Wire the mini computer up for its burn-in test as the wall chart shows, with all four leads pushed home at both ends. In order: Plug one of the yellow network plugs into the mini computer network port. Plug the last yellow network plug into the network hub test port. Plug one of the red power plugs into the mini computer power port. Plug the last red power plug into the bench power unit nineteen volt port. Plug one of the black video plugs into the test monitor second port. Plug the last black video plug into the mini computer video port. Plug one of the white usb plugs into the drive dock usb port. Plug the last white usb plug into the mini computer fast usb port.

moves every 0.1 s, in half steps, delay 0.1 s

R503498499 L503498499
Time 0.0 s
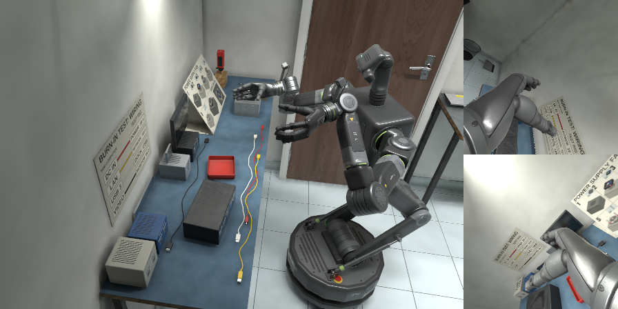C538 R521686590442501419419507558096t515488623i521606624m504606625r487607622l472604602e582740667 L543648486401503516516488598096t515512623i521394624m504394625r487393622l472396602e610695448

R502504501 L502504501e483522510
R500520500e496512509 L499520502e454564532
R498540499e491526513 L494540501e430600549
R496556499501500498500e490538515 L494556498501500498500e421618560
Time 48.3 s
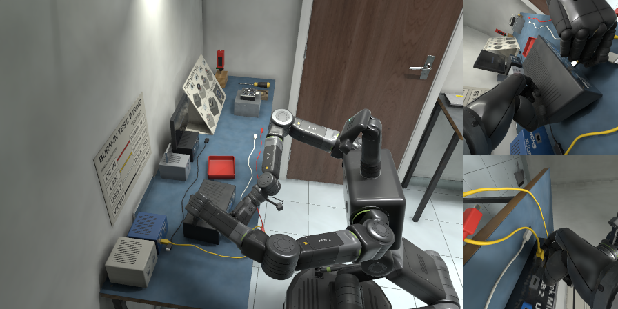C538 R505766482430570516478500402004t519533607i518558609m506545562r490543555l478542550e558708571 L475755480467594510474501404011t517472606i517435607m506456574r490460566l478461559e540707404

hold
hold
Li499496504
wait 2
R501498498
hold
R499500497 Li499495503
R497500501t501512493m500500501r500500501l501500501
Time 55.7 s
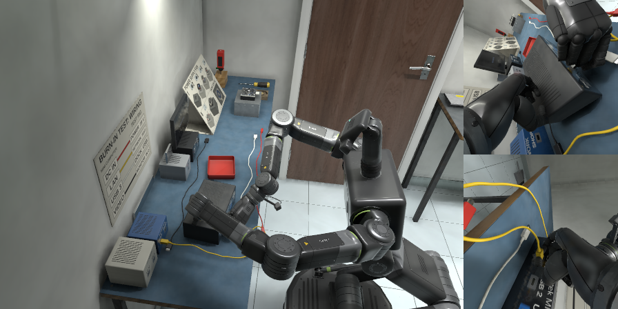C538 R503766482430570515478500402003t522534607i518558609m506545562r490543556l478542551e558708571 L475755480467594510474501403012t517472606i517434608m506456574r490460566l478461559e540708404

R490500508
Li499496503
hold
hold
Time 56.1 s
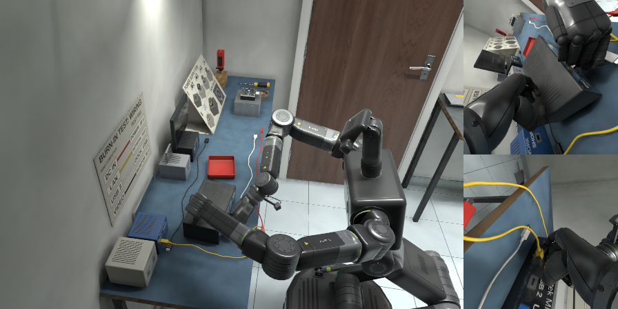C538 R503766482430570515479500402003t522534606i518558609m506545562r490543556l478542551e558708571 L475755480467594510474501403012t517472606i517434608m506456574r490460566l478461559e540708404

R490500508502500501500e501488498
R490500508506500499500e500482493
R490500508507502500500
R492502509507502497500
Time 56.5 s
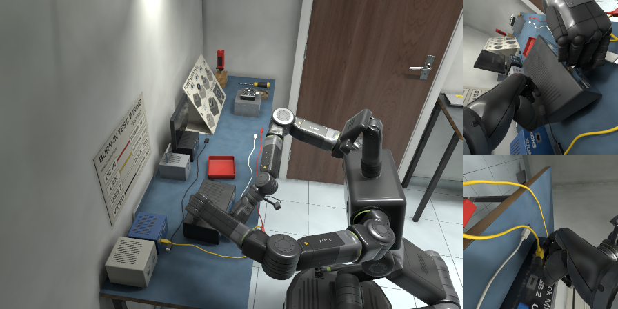C538 R502766482430570516479502402003t522534606i518558609m506545562r490543556l478542551e558706570 L475755480467594510474501403012t517472606i517434608m506456574r490460566l478461559e540708404

R494500508507502497500 Li499496503
R495500507507502497500
hold
hold
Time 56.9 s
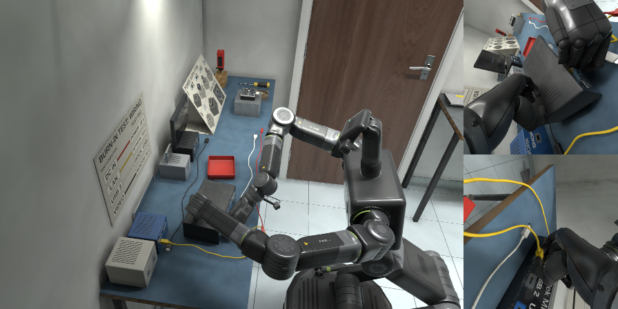C538 R502766482431570520479507403003t522534607i518558609m506545562r490543556l478542551e558703568 L475755480467594510474501403012t517472606i517434608m506456574r490460566l478461559e540708404

Li499497503
hold
hold
R498502506
R501502506
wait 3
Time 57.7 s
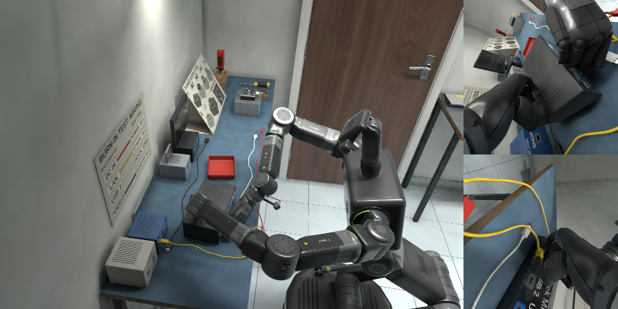C538 R502766482431570520479507403003t522534607i518558609m506545562r490543556l478542551e558703568 L475755480467594510474501403011t517472606i517434608m506456574r490460566l478461559e540708404

R502498501500500500500
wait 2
Li499496504
Rt501520488i504481488
R502500504t500509496i501491496
R501502506t500499500i500500501
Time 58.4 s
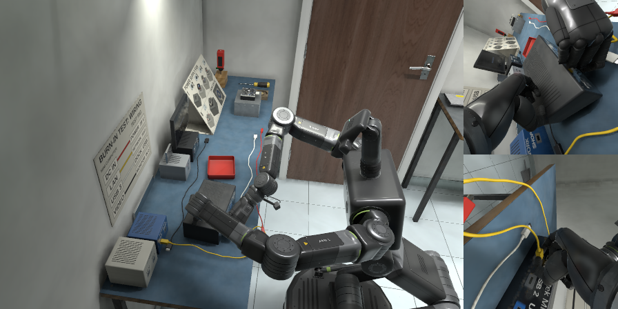C538 R502766482431570520479507403003t522534607i518558609m506545562r490543556l478542551e558703567 L475755480467594510474501404011t517472606i517435608m506456574r490460566l478461559e540708404

R501502506i500501500 Li499495503
Rt501498500i500502500
Rt501497500i500502499
Rt500495500i499505499m500500501
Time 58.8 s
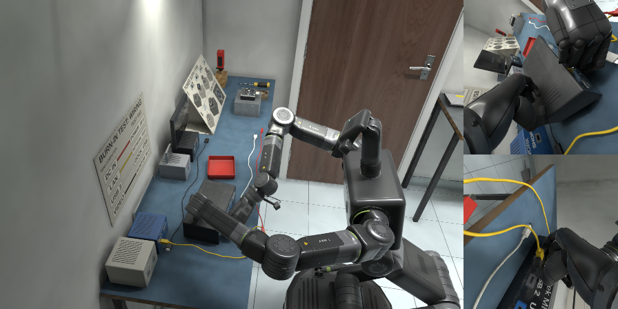C538 R502766482431570520479507403006t522532607i518560609m506545562r490543556l478542551e558703568 L475755480467594510474501403011t517472606i517434608m506456574r490460566l478461559e540708404

Rt497497500i499506499m500499505r500500503l500499501
Rt496500499i499504499m500499506r500498506l501498505
Ri500500499m500500506r500496505l500498504
Rt498501500i500499500m500500506r500498505l501498506
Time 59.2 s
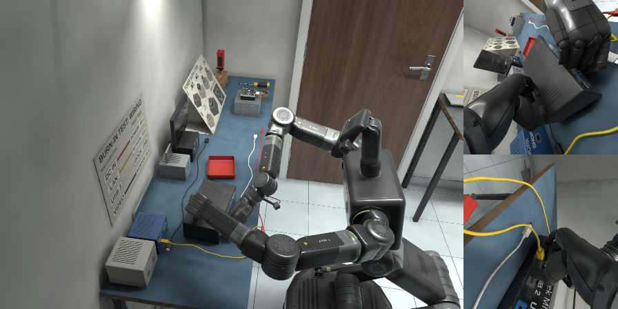C538 R502766482431570520479507403011t519529607i517566608m506544568r490542560l478540554e558703568 L475755480467594510474501403011t517472606i517434607m506456574r490460566l478461559e540708404

Rm500499505r500499504
Rt499500500r500501503l501500504 Li499495504
Rm500500502r500500502l500500502
R502500501
hold
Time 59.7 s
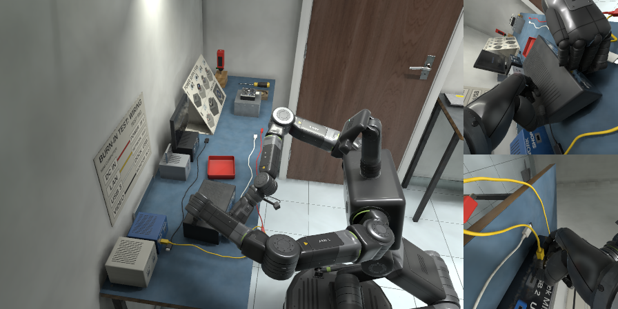C538 R502766482431570520479507403010t518529606i517565608m506543574r490540566l479539559e558703568 L475755480467594510474501403011t517472606i517434608m506456574r490460566l478461559e540708404

hold
R504498501
R510498500499502502500
R517500500495504504500
R520504499494506505500
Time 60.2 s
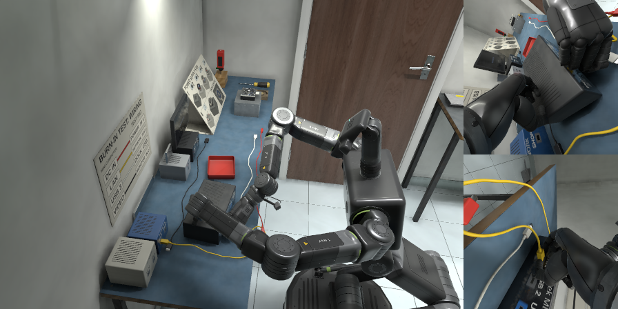C538 R503766482431570520478507403010t518529606i517565608m506544574r490540566l479539560e558704568 L475755480467594510474501403011t517472606i517434608m506456574r490460566l478461559e540708404

R521504497492504504500
R519502496493504503500
R516502499496504502500
R512500501
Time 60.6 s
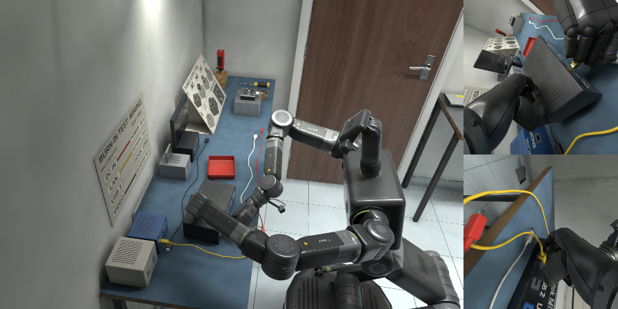C538 R506767482430569519475502403010t518529606i517565608m506544574r490540566l479539560e558708570 L475755480467594510474501403011t517472606i517434608m506456574r490460566l478461559e540708404

R507500500499500502500
hold
hold
hold
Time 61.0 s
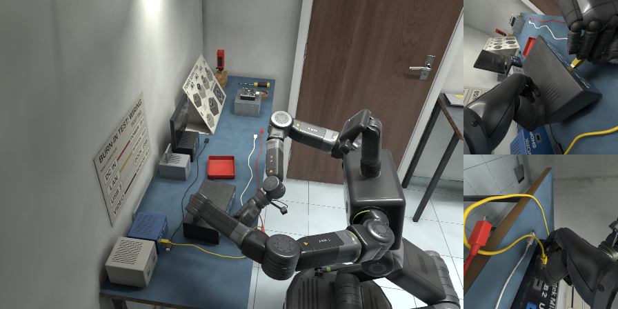C538 R508768481429568519474501403010t518529606i517565608m506544574r490540566l479539560e558709570 L475755480467594510474501403011t517472606i517434608m506456574r490460566l478461559e540708404

hold
hold
R501498503
hold
R501498503
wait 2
Rt500504500i501495500
Rt500505500
Ri501495500
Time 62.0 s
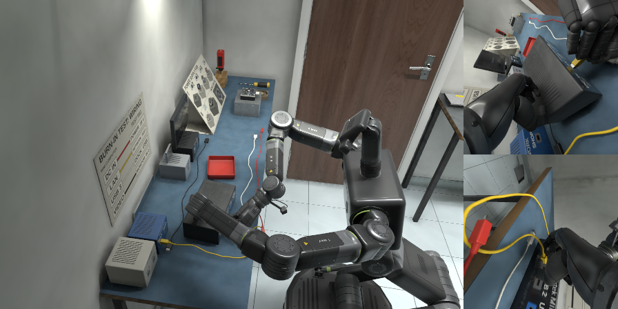C538 R508768482429568519474501403007t518531606i518563608m506544574r490540566l479539560e558709570 L475755480467594510474501403011t517472606i517434608m506456574r490460566l478461559e540708404

Ri500499499
hold
Rt500501500
Rt500502500
Rt500503500
hold
